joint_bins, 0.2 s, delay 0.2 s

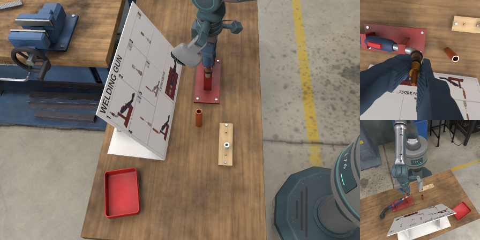R joints 15 36 77 0 66 -9, 643 -162 208, 1 0 -100, 10 99 1, 14. Torso joints 138. Base. Camera 568 440 928, 14 -47 -87, -98 -19 -6

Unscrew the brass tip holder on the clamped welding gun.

129 127 129 128 128 39 30 128 128 128 128
